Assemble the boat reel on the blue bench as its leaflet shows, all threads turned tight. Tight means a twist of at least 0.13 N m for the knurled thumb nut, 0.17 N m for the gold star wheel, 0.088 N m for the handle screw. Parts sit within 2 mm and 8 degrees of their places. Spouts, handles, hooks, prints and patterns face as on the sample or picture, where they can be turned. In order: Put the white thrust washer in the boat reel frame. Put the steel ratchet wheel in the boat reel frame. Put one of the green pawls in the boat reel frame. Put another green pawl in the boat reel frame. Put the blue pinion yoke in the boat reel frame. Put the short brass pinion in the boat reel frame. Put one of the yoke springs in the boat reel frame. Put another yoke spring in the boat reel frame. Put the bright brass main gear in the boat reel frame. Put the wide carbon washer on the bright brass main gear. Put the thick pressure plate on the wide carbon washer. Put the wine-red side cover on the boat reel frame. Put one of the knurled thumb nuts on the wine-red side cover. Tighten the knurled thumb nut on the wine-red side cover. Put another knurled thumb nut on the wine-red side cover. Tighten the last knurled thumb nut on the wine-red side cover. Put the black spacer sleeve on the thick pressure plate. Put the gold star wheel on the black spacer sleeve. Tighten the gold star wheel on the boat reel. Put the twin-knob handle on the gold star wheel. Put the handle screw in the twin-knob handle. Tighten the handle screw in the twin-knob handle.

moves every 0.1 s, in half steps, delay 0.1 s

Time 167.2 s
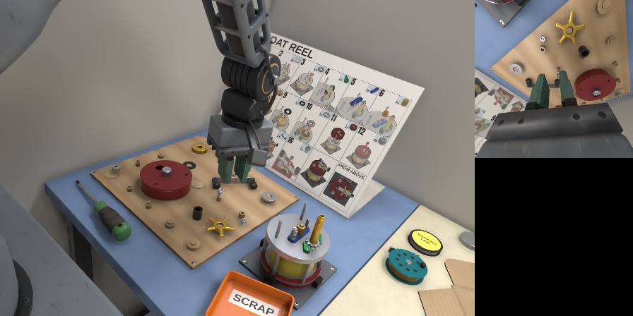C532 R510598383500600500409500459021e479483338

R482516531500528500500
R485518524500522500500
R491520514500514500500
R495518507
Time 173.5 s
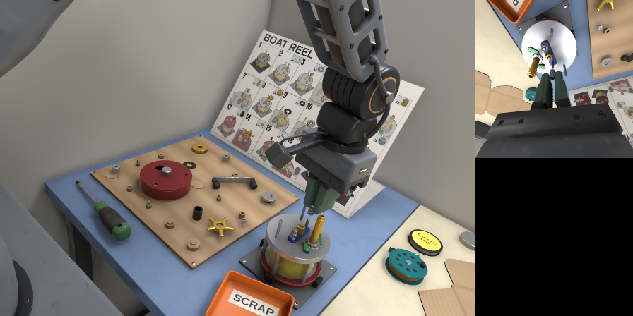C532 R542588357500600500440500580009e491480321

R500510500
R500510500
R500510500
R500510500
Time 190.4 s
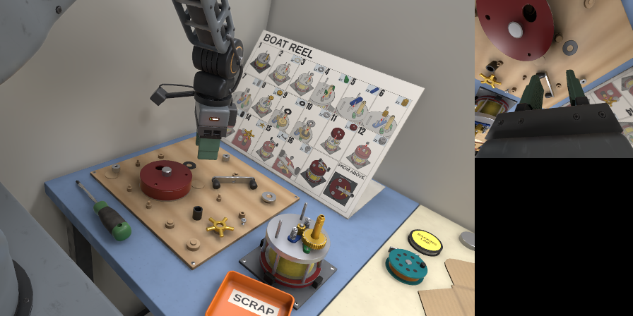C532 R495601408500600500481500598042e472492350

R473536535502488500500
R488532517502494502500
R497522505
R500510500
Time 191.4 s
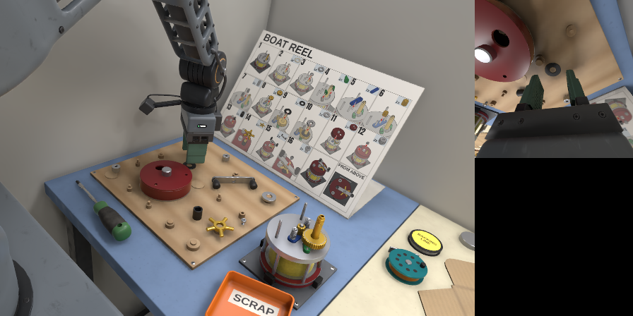C532 R490609415500600500473500596042e470501356

R500504500500498500500
R500510500
R500518500
R502522500
R502522498
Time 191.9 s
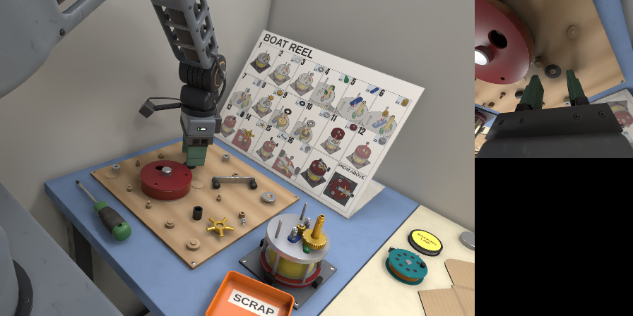C532 R490611415500600500472500596042e470502357

R500518500
R500512500
R500508500
hold
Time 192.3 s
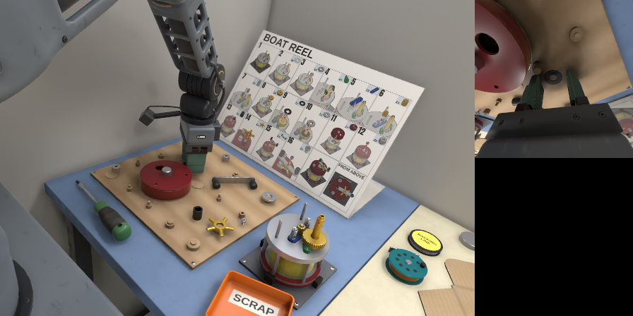C532 R490615415500600500472500596042e470505358

hold
R500502500500498500483
hold
R500502500500500500500
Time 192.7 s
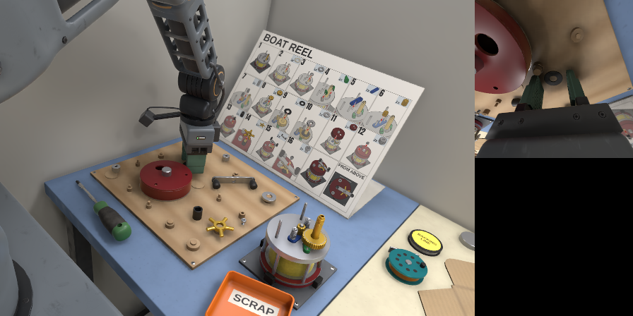C532 R490616415500600500472500596042e470505358

hold
hold
hold
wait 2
R500492500
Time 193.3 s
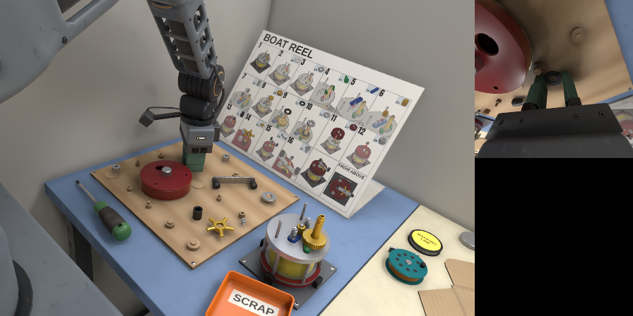C532 R490616415500600500472500596029e470505358

R500478500
R502454498
R506440490500504500500
R525444466500512500500
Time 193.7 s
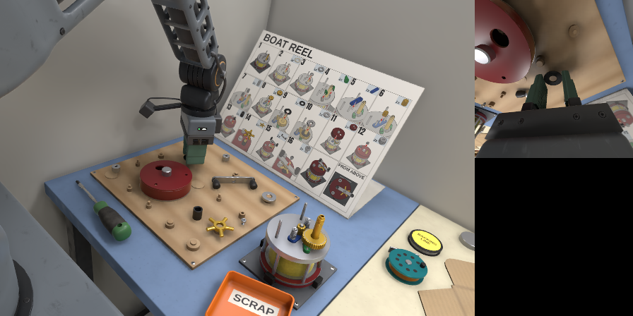C532 R490609414500600500472500596029e470501357

R546454440500520500500
R559462425500526500500
R562466420498528500500
R561468418498528500500
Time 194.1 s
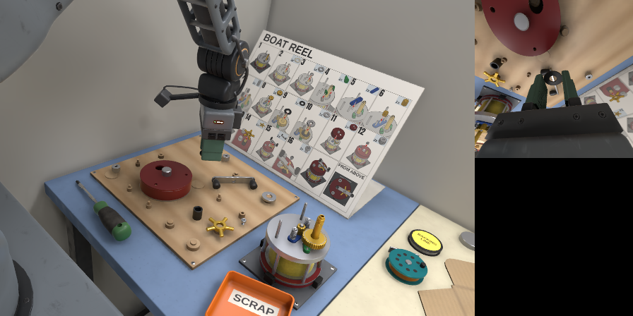C532 R500599401500600501488499599029e473490348

R561468418498528500500
R561468418500528500500
R564468420500528498500
R564468420498528498500
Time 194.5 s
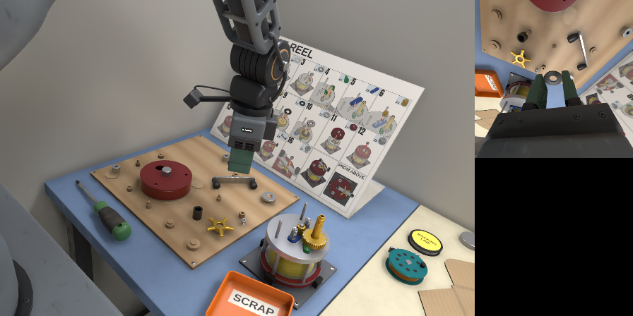C532 R514592383500600501510499600029e479481336

R561468418498528500500
R561468418500528500500
R561468418500528500500
R562468420498528500500
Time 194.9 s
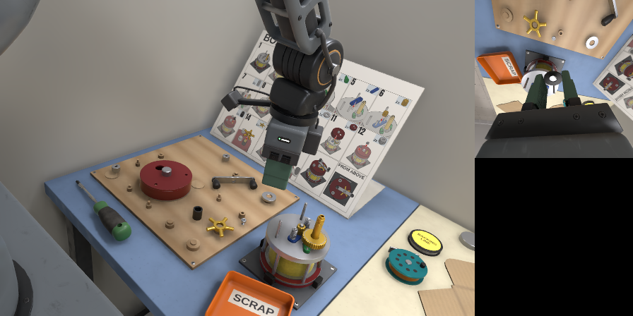C532 R528584365500600501531499595029e483476325

R559470425498526500500
R551478435500524498500
R539488448500518498500
R525500468498512500500
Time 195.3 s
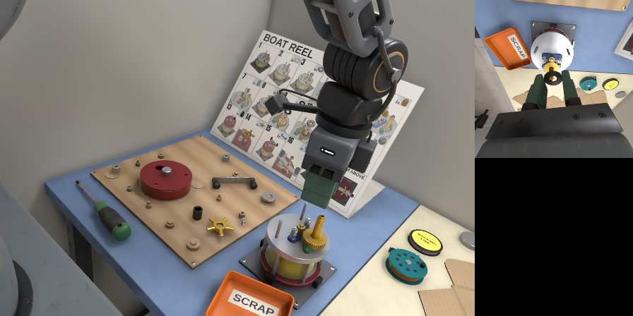C532 R540579350500600501549499587029e486473316

R513508485
R505508495
hold
hold
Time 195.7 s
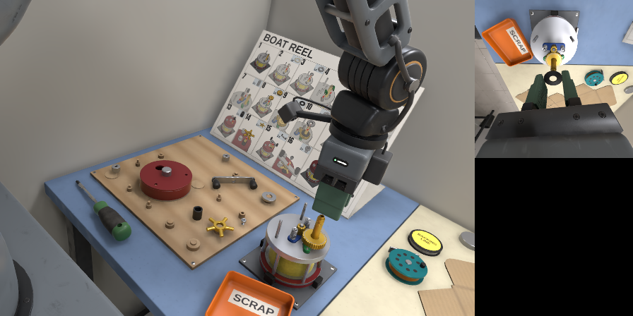C532 R543580347500600500552500586029e488474314

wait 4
R500502500
R500504500
R502508500
R502510502
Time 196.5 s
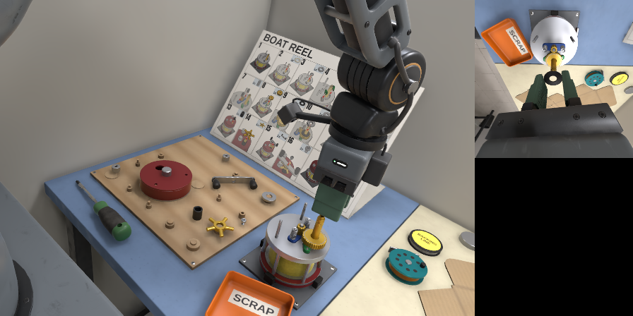C532 R542581347500600500552500586029e488474314

R500510502
R500510500
R500510500
R500510500
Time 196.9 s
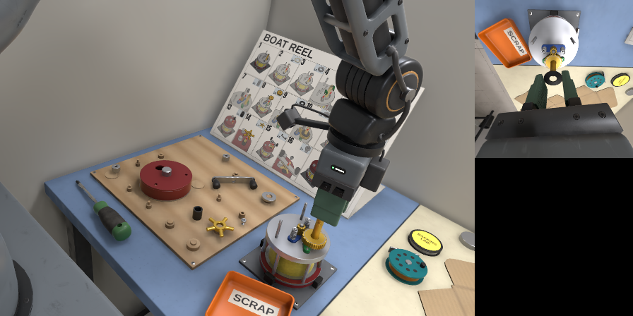C532 R543583347500600500552500586029e489475315

R500510500
R500510500
R500510500
R500510500
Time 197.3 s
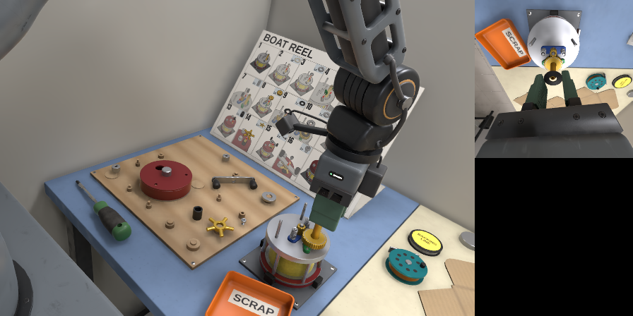C532 R543585347500600500552500586029e490476316

R500510500
R500510500
R500514500
R500512500
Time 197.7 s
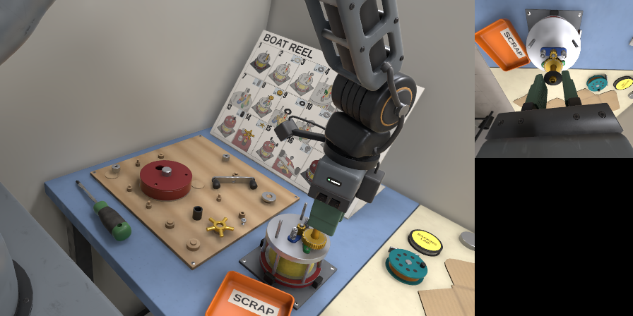C532 R543587347500600500552500586029e491477316

R500510500
R502508502
R500510500
R500510500
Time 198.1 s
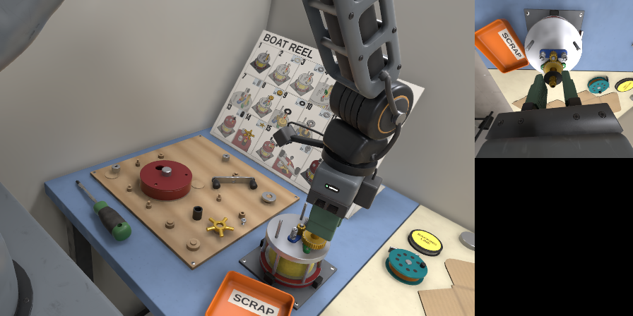C532 R543590347500600500552501586029e492478317

R500512500
R500510500
R500510500
R500510500
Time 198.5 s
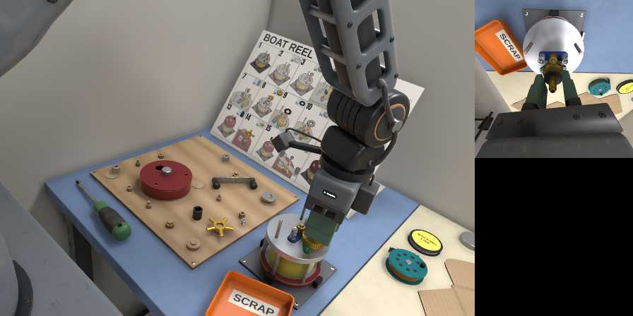C532 R543592347500600500552500586029e493479317

R500510500
R500510500
R500510500
hold
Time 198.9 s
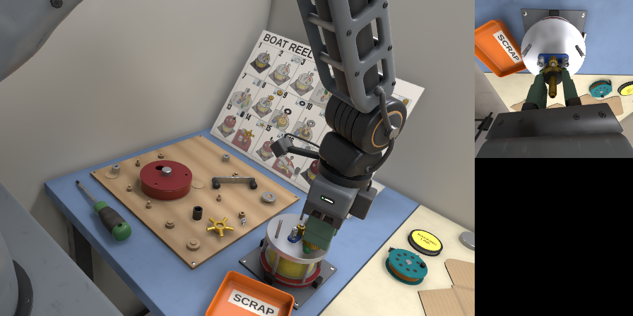C532 R543594347500600500552500586029e494480318

R500504500
hold
hold
hold
R500500500500502500510
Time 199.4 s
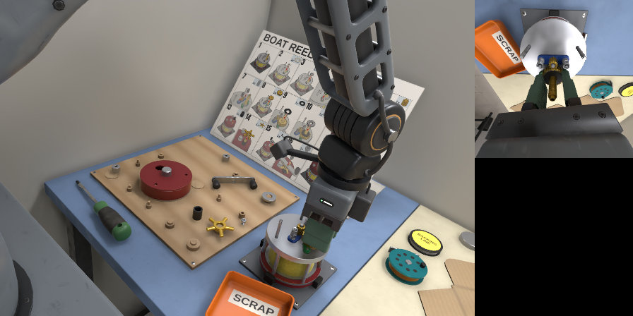C532 R543595347500600500552500586029e495481318

hold
hold
hold
hold
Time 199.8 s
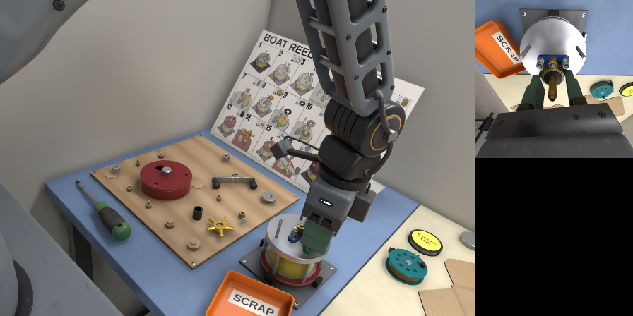C532 R543595347500600500552500585039e495481318

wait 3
R500490500
R500478500
R500458500
R499442504
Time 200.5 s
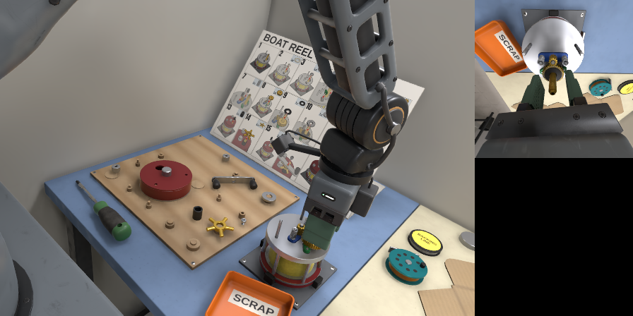C532 R543592347500600500552500585039e494480318

R495440524
R488452546500500500503
R483488570
R480522585
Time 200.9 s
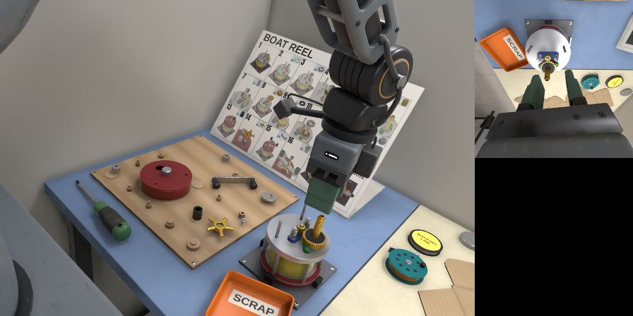C532 R541581352500600500552500585039e488475317

R480538593
R478538593
R478538591502502500500
R479540589
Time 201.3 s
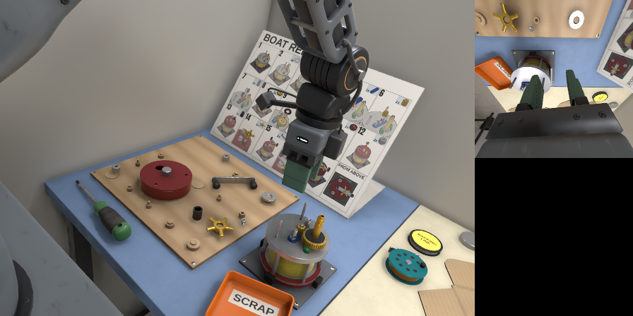C532 R536588374500600499552501585042e489482328

R480548583
R483554570
R489558543
R496554517
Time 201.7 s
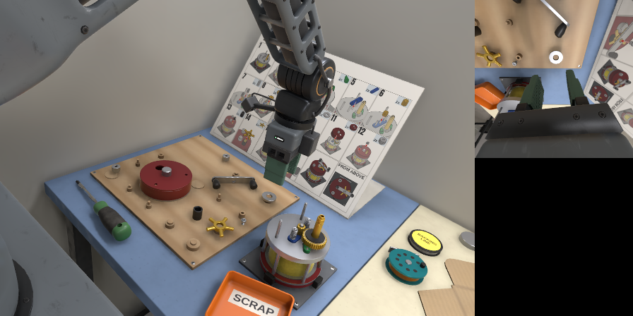C532 R532599390500600500553500585042e489493340

R501540504
R502524502
R500512500
hold
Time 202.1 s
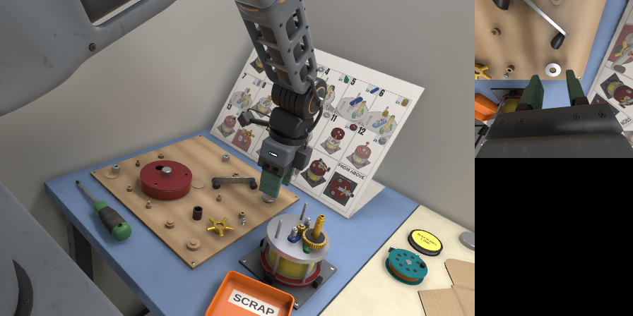C532 R532607391500600500553500585042e491499343

hold
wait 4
R502506498
R502510498
R502518500
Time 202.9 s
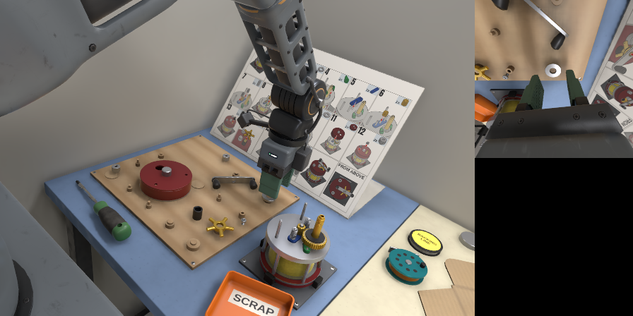C532 R532607391500600500553500585042e491500343

R500522500
R500522500
R500516500
R500512500
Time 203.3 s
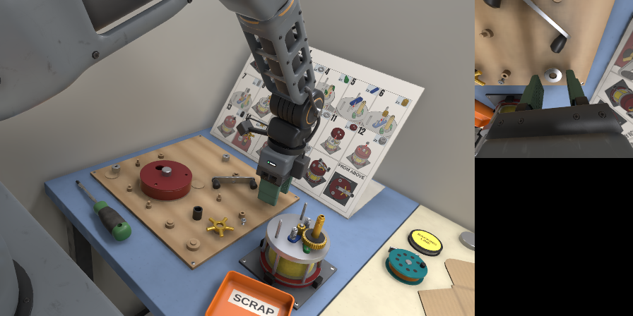C532 R532611391500600500553500585042e492503344

R500508500
hold
hold
R500500500500500500483
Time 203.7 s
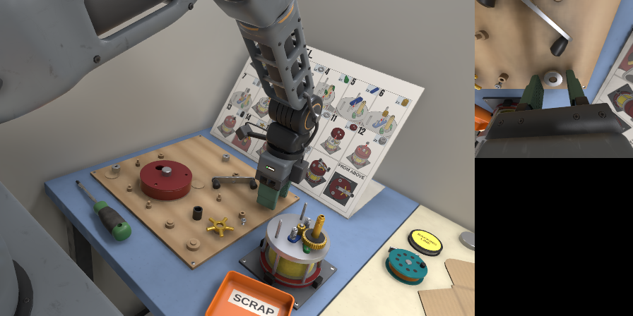C532 R532614391500600500553500585042e493504344

hold
hold
hold
hold
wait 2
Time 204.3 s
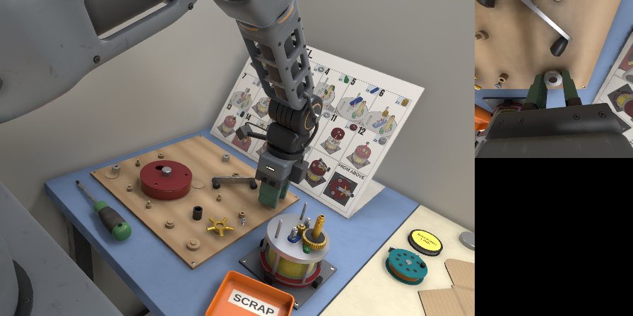C532 R532614391500600500553500585029e493504344

hold
R500490500
R500476500
R500452500
R501434496
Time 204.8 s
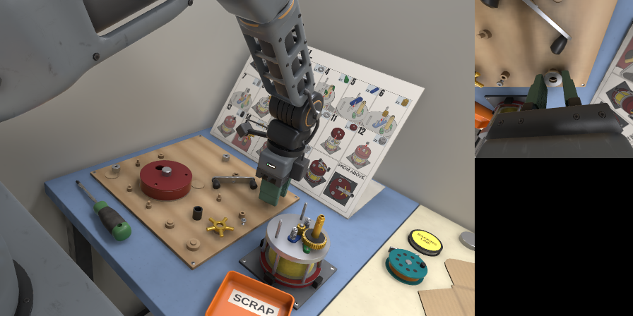C532 R532611391500600500553500585029e492502344

R504424474
R511424450
R516436429
R521450413
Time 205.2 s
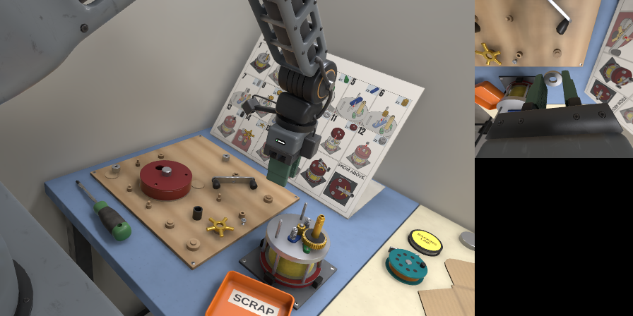C532 R533596386500600501553499585029e489490337

R521456405
R521458405498498500500
R522460407
R521462411
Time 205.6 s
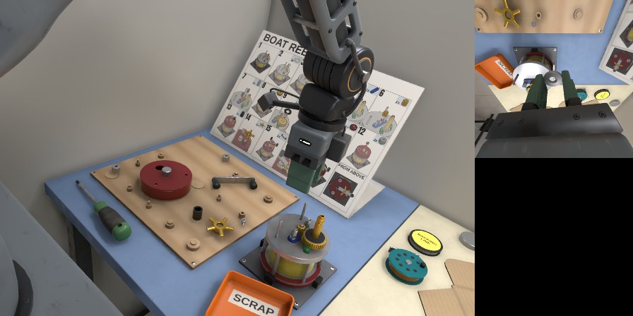C532 R537586369500600501553499585029e488479325

R518470424
R515480439
R510496461
R504510481
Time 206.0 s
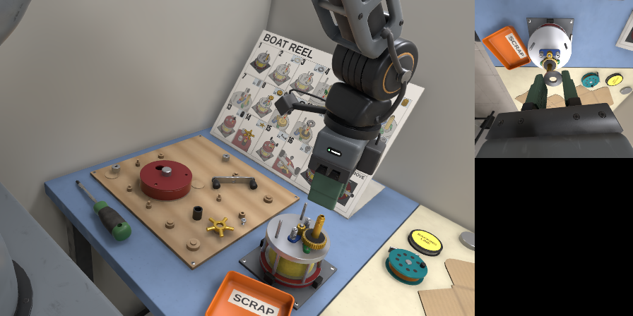C532 R541579351500600500552500585029e487473315

R503510495
hold
hold
hold
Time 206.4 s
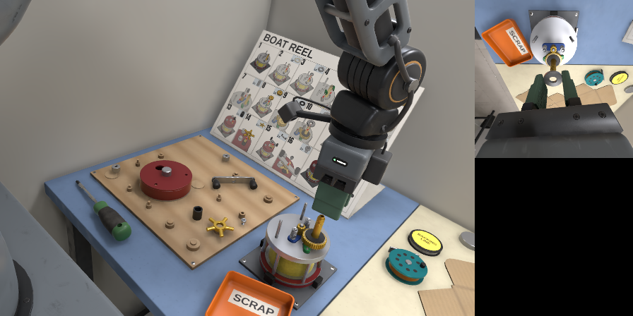C532 R542580347500600500552500585029e488473314

R500500500
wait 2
R500502500
R500506500500498500500
R502508500
R502510500
R502510500
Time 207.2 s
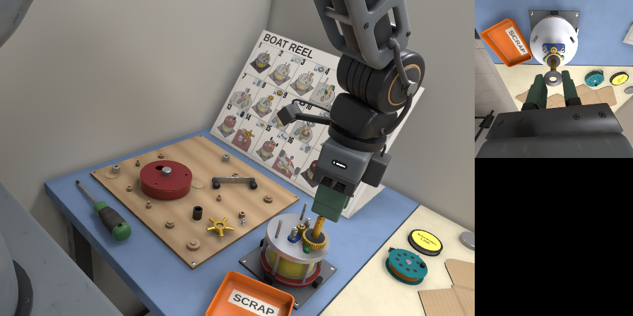C532 R543581347500600500552500586029e488474315

R500510500
R500510500
R500510500
R500510500
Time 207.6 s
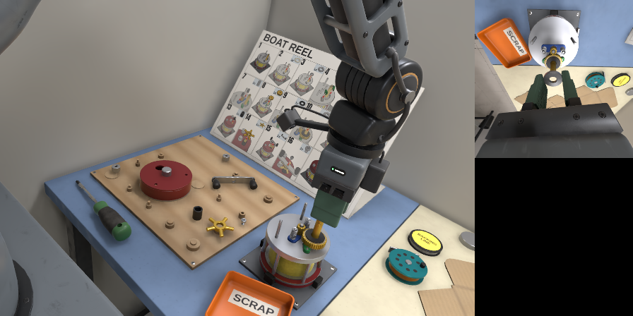C532 R543583347500600500552500586029e489475315

R500510500
R500512500
R500510500
R500510500
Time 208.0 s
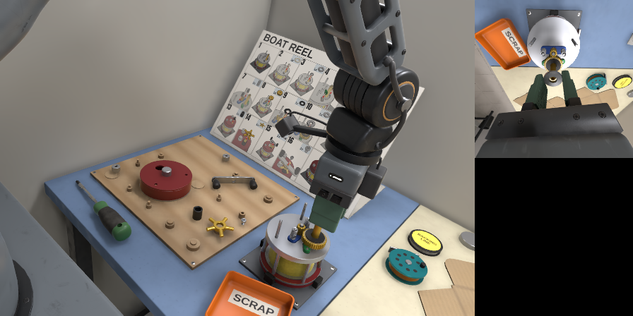C532 R543586347500600500552500586029e490476316

R500510500
R500512500
R500510500
R500510500
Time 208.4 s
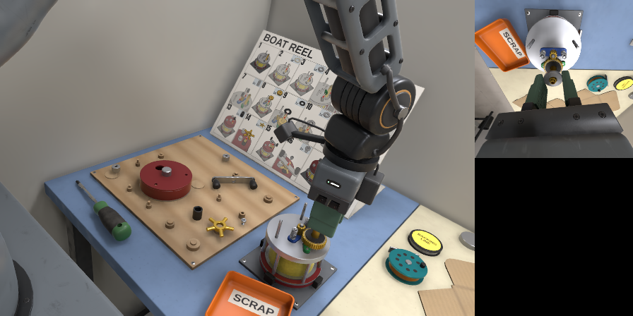C532 R543588347500600500552500586029e491477316

R500510500
R500510500
R500510500
R500512500
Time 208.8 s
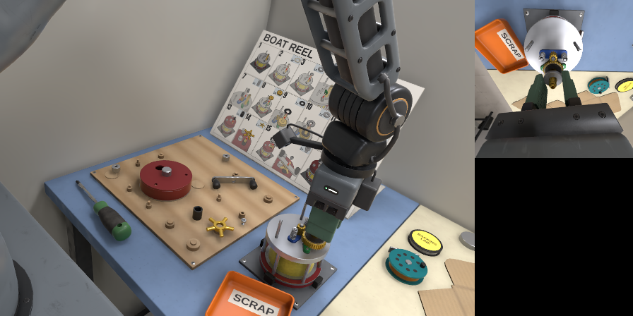C532 R543590347500600500552500586029e492478317

R500512500
R500510500
R500510500
R500508500
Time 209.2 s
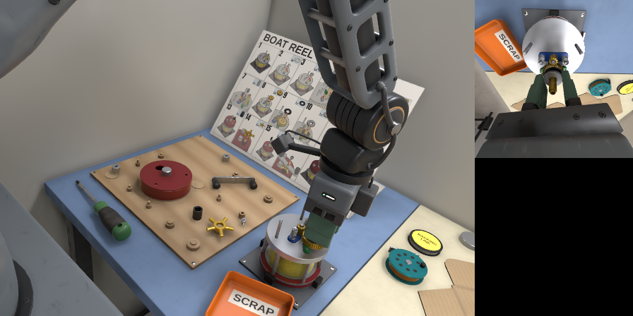C532 R543593347500600500552500586029e494480318

R500506500
R500504500
hold
hold
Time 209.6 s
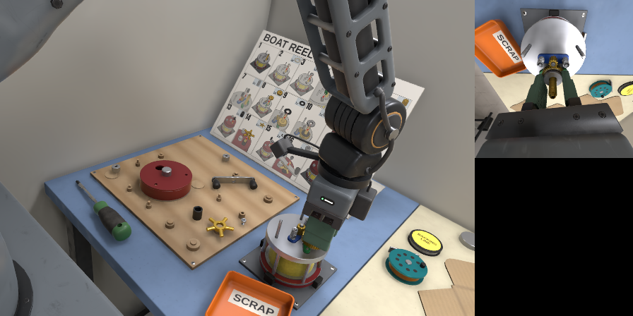C532 R543594347500600500552500586029e494480318

R500500500
hold
R500500500500500500510
hold
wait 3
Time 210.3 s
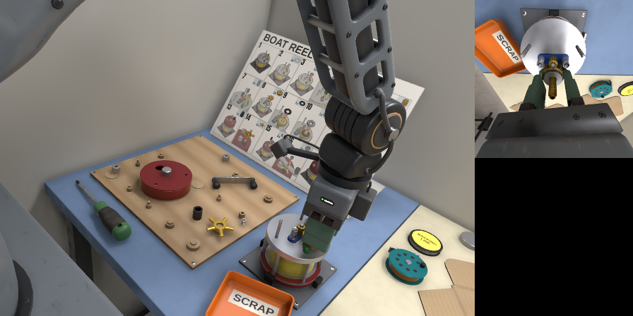C532 R543595347500600500552500586034e494480318

hold
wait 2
R500492500
R500478500
R498458500
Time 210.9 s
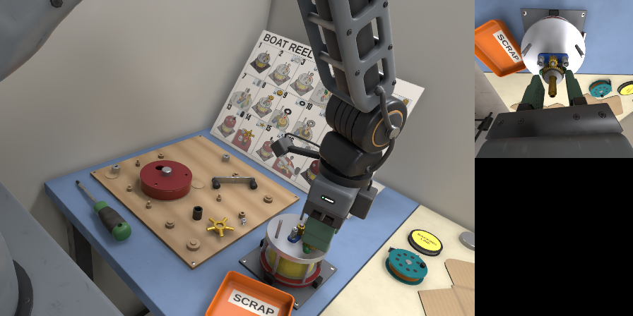C532 R543593347500600500552500586039e494480318

R493446504500500500492
R470454521500502500500
R446472541500504500500
R430496555500504500500
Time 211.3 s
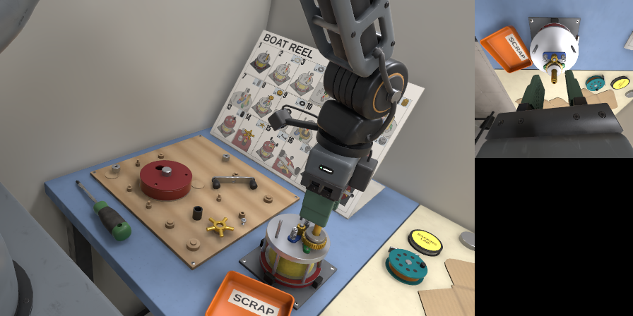C532 R538584350500600500552500585037e488475316

R425514558500506500500
R423522559500506502500
R421522559500506502500
R421522559500506500500
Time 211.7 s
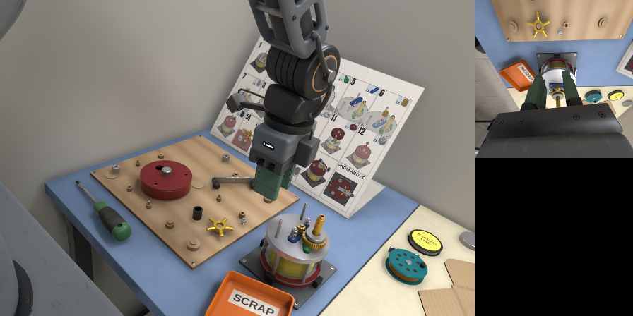C532 R522586362500600500556500583031e481473322

R421522559502506500500
R421524559500506502500
R423524559500506502500
R423522559500504500500
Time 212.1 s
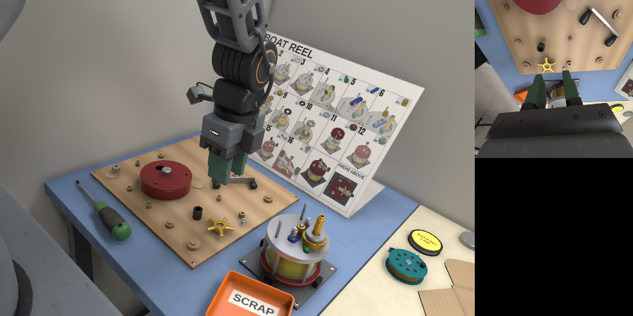C532 R504591375500600500560500580031e475474330

R423522557500504500500
R425520558502506500500
R430520555502506502500
R442522544500504502500
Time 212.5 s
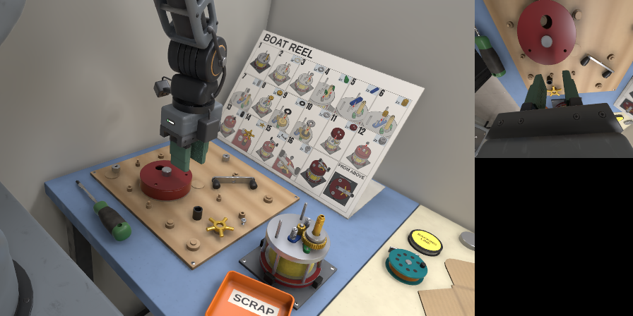C532 R489595386501600500563500578031e468478339

R456522533
R473520518500502500500
R490516509
R498510502
